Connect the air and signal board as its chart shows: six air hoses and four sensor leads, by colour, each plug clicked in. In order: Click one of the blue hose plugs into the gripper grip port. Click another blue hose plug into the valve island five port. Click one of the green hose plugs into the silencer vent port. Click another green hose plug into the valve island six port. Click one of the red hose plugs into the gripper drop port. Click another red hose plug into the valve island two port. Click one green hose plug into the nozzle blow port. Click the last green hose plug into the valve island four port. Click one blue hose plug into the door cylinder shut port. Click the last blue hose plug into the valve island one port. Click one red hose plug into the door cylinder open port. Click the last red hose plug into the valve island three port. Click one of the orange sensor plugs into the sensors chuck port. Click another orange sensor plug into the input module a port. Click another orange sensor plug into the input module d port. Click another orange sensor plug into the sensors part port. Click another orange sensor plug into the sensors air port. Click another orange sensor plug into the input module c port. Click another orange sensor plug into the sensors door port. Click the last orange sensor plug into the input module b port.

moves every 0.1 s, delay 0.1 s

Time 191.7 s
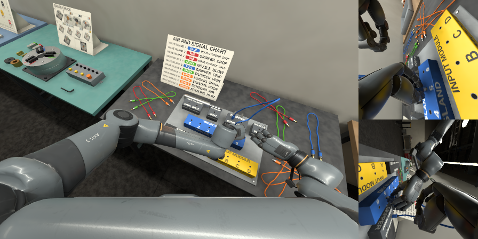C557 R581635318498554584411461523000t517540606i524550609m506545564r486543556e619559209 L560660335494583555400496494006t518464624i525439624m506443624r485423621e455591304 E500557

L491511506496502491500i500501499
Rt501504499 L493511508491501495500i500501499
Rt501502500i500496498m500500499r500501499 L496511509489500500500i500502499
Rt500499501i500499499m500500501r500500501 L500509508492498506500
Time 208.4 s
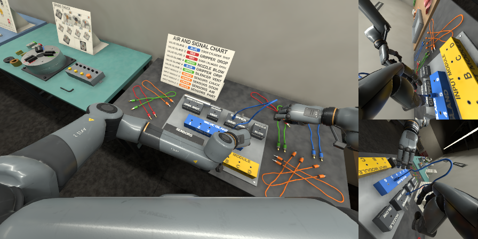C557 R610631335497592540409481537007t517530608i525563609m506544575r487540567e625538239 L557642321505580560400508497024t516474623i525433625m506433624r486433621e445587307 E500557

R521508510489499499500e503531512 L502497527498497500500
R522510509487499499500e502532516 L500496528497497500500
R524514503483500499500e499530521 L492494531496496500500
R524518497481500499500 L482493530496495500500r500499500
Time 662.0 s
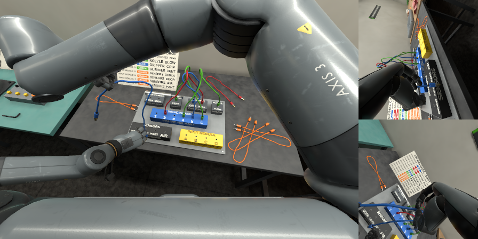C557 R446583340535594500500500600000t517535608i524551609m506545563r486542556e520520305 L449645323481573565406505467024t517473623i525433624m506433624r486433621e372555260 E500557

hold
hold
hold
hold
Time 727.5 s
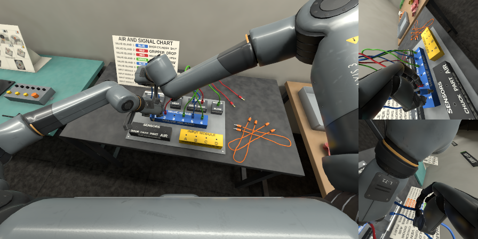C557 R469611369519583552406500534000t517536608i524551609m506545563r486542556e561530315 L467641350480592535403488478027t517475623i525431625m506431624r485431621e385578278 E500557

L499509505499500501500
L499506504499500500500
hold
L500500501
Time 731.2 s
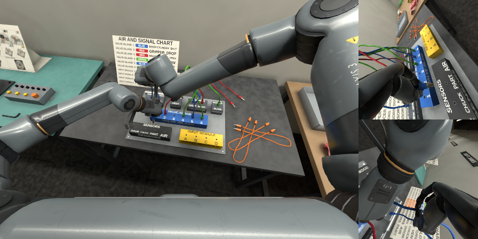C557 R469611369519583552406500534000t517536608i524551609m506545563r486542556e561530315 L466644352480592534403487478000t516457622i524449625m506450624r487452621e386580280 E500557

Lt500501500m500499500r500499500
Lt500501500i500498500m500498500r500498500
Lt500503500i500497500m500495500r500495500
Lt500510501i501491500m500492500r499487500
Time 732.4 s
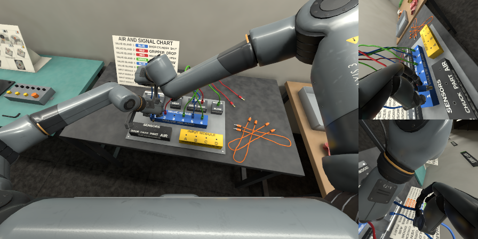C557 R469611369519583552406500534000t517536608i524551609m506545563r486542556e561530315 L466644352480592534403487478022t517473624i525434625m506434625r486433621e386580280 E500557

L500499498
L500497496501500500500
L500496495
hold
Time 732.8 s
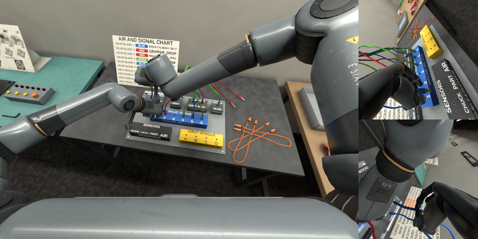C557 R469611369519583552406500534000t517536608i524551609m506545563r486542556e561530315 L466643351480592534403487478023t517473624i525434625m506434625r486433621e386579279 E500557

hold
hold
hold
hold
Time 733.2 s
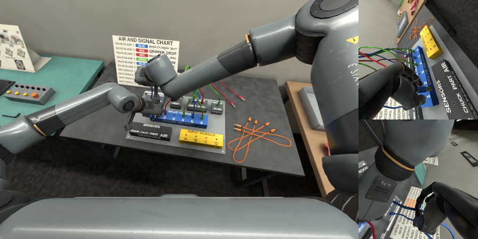C557 R469611369519583552406500534000t517536608i524551609m506545563r486542556e561530315 L466643351480592534403487478023t517473624i525434625m506434625r486433621e385579279 E500557

hold
hold
hold
hold
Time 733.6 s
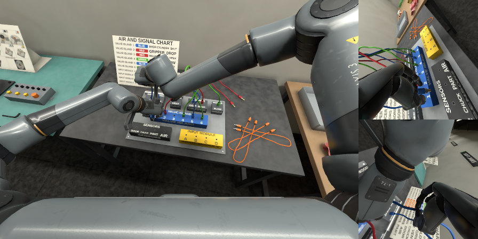C557 R469611369519583552406500534000t517536608i524551609m506545563r486542556e561530315 L466643351480592534403487478023t517473624i525434625m506434625r486433621e385579279 E500557

hold
hold
hold
hold
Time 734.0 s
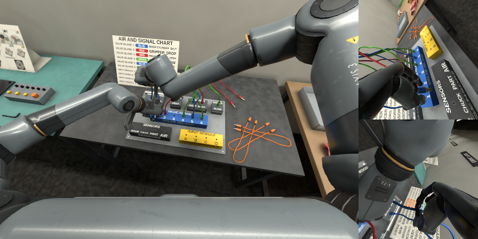C557 R469611369519583552406500534000t517536608i524551609m506545563r486542556e561530315 L466643351480592534403487478023t517473624i525434625m506434625r486433621e385579279 E500557

hold
hold
hold
hold
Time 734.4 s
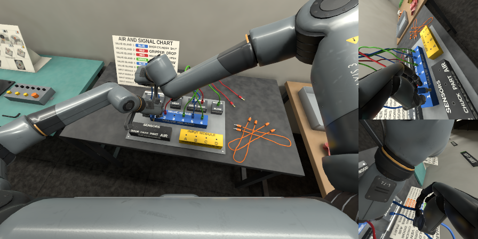C557 R469611369519583552406500534000t517536608i524551609m506545563r486542556e561530315 L466643351480592534403487478023t517473624i525434625m506434625r486433621e385579279 E500557

hold
hold
hold
hold
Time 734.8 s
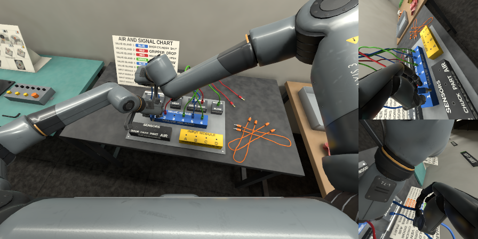C557 R469611369519583552406500534000t517536608i524551609m506545563r486542556e561530315 L466643351480592534403487478023t517473624i525434625m506434625r486433621e385579279 E500557

hold
hold
hold
hold
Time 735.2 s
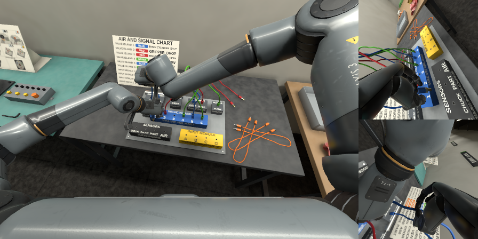C557 R469611369519583552406500534000t517536608i524551609m506545563r486542556e561530315 L466643351480592534403487478023t517473624i525434625m506434625r486433621e385579279 E500557

hold
hold
hold
hold
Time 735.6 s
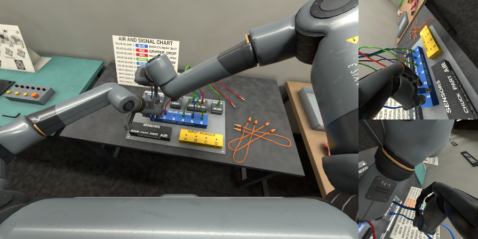C557 R469611369519583552406500534000t517536608i524551609m506545563r486542556e561530315 L466643351480592534403487478023t517473624i525434625m506434625r486433621e385579279 E500557

hold
hold
hold
hold
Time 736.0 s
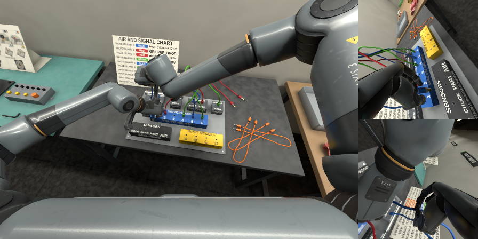C557 R469611369519583552406500534000t517536608i524551609m506545563r486542556e561530315 L466643351480592534403487478023t517473624i525434625m506434625r486433621e385579279 E500557

Lt500494500i500505500m500506500r500505500
hold
Lt500494500i500505500m500506500r500505500
Lt500495500i499505500m500506500r500506500
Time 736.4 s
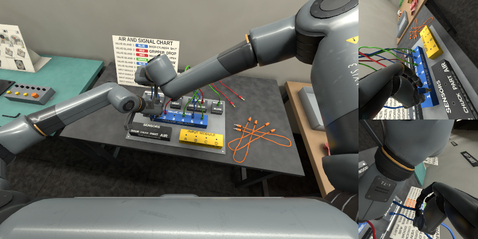C557 R469611369519583552406500534000t517536608i524551609m506545563r486542556e561530315 L466643351480592534403487478013t517468624i525438625m506439625r486437621e385579279 E500557

Lt500495500i499505500m500506500r500505500
Lt500500499i500501500m500506500r500506500
Lt501492498i500505499m500502499r501506500
Lt502477491i499512495m500505496
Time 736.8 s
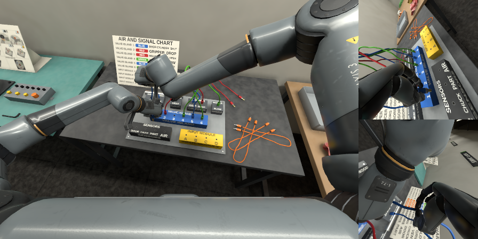C557 R469611369519583552406500534000t517536608i524551609m506545563r486542556e561530315 L466643351480592534403487478009t517468624i525440625m506444626r487444621e385579279 E500557

Lt504465485i498519492m500508495
Li498520491m500509495
Lt506469485m500510495
Lt507469485i498521491m500511495
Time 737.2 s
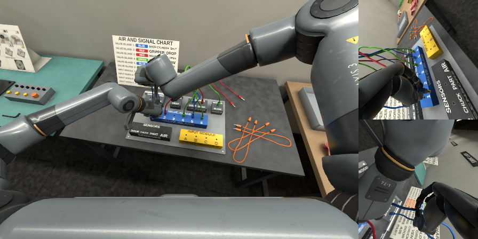C557 R469611369519583552406500534000t517536608i524551609m506545563r486542556e561530315 L466643351480592534403487478004t514463623i525440625m506443625r487447621e385579279 E500557

hold
hold
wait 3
Lt508470485i498522490
hold
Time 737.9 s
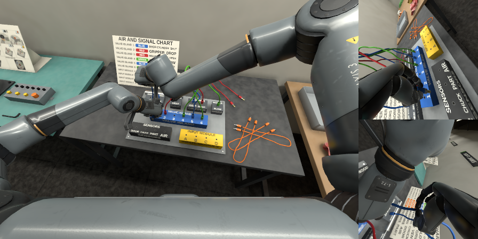C557 R469611369519583552406500534000t517536608i524551609m506545563r486542556e561530315 L466643351480592534403487478004t515462623i525440625m506443625r487447621e385579279 E500557

hold
hold
hold
Lt508469484i498524489m500512494
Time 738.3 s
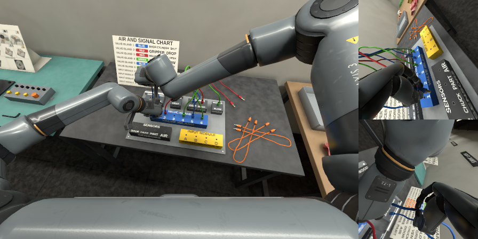C557 R469611369519583552406500534000t517536608i524551609m506545563r486542556e561530315 L466643351480592534403487478004t515462623i525440625m506443625r487447621e385579279 E500557

Lt509468484
Lt509468483
Lt508469484m500511494
Lt504484494i499512496m500505498
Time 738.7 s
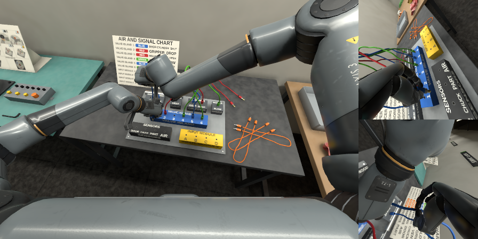C557 R469611369519583552406500534000t517536608i524551609m506545563r486542556e561530315 L466643351480592534403487478004t516462623i525440625m506444625r487447621e385579279 E500557

Lt499500500i500501500m500499500
Lt500501500i500499500r500499500
Lt500501500i500498500m500498500r500498500
Lt500501500i500498500m500498500r500497500
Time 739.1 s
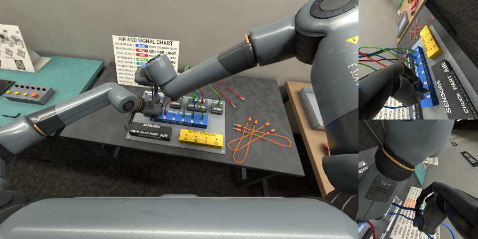C557 R469611369519583552406500534000t517536608i524551609m506545563r486542556e561530315 L466643351480592534403487478008t515465623i525438626m506442625r487447621e385579279 E500557

Lt500502500i500497500m500496500r500496500
Lt501507500i501495499m500492499r499489500
Lt501507500m500494500r499491500
Lt501505500i500499499r499492500
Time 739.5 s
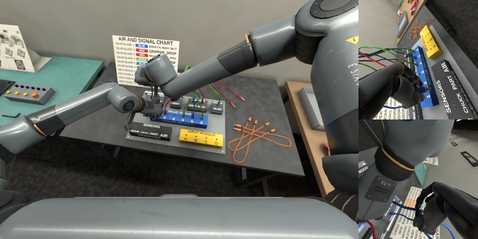C557 R469611369519583552406500534000t517536608i524551609m506545563r486542556e561530315 L466643351480592534403487478017t516469623i525434625m506436624r486440621e385579279 E500557

hold
Li500502500
hold
L500499500
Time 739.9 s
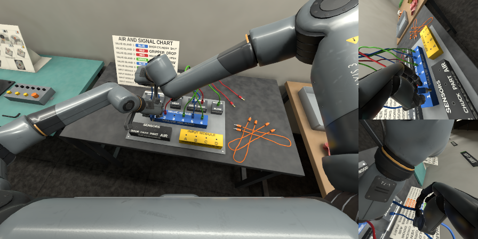C557 R469611369519583552406500534000t517536608i524551609m506545563r486542556e561530315 L466643351480592534403487478021t517472623i525434624m506434625r486434621e385579279 E500557

L501497499
hold
hold
L500499499
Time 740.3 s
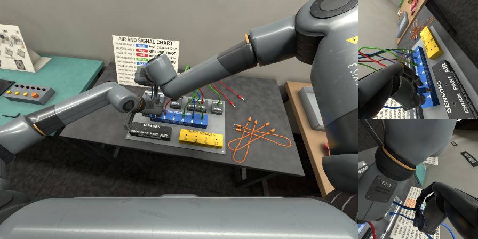C557 R469611369519583552406500534000t517536608i524551609m506545563r486542556e561530315 L466642351480592534403487478021t517472623i525434625m506434625r486434621e385579279 E500557

hold
Lm500501499r500501500
Lt500496500i500505500m500506499r501506500
hold
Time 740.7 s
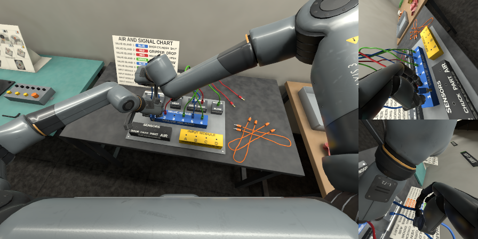C557 R469611369519583552406500534000t517536608i524551609m506545563r486542556e561530315 L466642351480592534403487478021t517472623i525434625m506435625r486435621e385579279 E500557

Li500505500m500504500r501506500
Lt500497500i500505500m500504500r501506500
Lt500497500i500505500m500504500r501506500
Lt500497500i500505500m500504500r501506500
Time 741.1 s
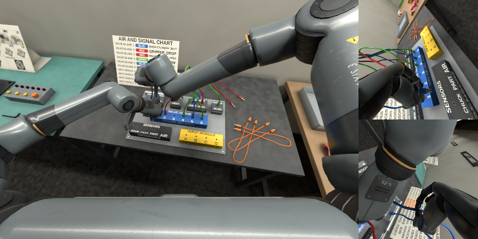C557 R469611369519583552406500534000t517536608i524551609m506545563r486542556e561530315 L466642351480592534403487478011t517468623i525440625m506441624r487443621e385579279 E500557

Lt501500500i500501500m500499500
Lt502485495i499508496m500503498
Lt504471488i499515493m500507496
Lt504468486i499518492m500509496
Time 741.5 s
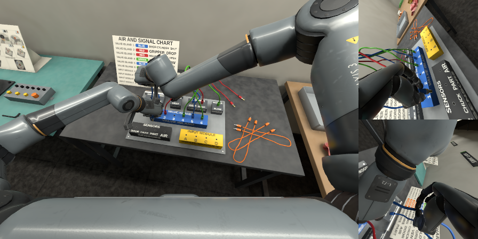C557 R469611369519583552406500534000t517536608i524551609m506545563r486542556e561530315 L466642351480592534403487478007t517466623i524442624m506442624r487447621e385579279 E500557

Lt503477491i499515494m500508497
Lt504478491
Lt504477491i499516494r500501500
Lt504476490i499517494
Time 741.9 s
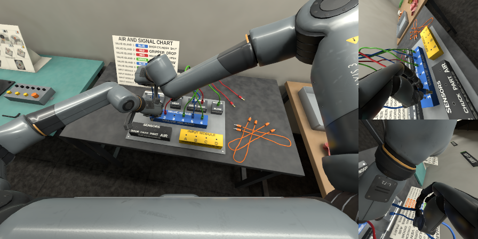C557 R469611369519583552406500534000t517536608i524551609m506545563r486542556e561530315 L466642351480592534403487478005t515464622i524442624m506442624r487447621e385579279 E500557

hold
Lt505474489i499518493m500510496r500501500
Li498519492m500511496
Lr500501500
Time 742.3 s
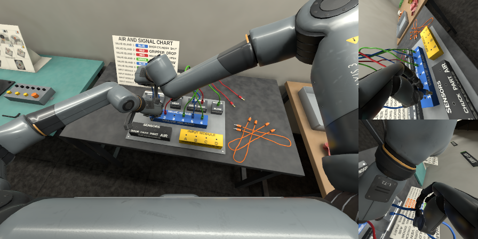C557 R469611369519583552406500534000t517536608i524551609m506545563r486542556e561530315 L466642351480592534403487478004t515463622i524443625m506441625r487449621e385579279 E500557

Lt505473488
Lt506472488i498519492m500511495r500501500
Lt506471487m500512495
Lt506470487i498520491
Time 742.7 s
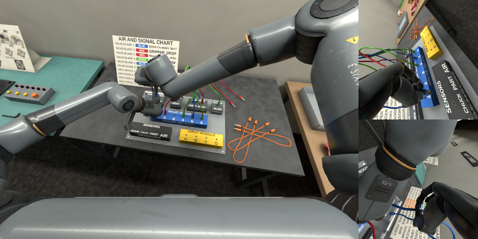C557 R469611369519583552406500534000t517535608i524551609m506545563r486542556e561530315 L466642351480592534403487478004t515463623i524443625m506442625r487450621e385579279 E500557

Lt506469486i498521491r500501499
Lt506468485i498522490m500513494
Lr500501500
Lt507467484i498523490m500514494
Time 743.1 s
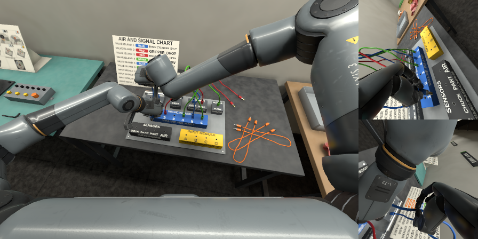C557 R469611369519583552406500534000t517535608i524551609m506545563r486542556e561530315 L466642351480592534403487478004t514463623i524443625m506442626r487451621e385579279 E500557

Rt501506497i500496497m500500501r500500501 Lt507466483i498523489
Rt500500498i500504499m500499505r500499505 Lm500515493r500501500
Rt500494499i501511500m500500506r500498508 Lt508465482i498524489
Rt500492500i501513500m500498508r500500507 Lt508464482
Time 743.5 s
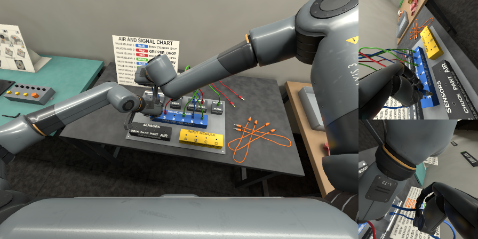C557 R469611369519583552406500534000t517536607i524553608m506544566r487542559e561530315 L466642351480592534403487478003t513463623i524444625m506442626r487451621e385579279 E500557

Rm500500507r500500506
Rr500499504
Rt500499500m500501503r500499502
hold
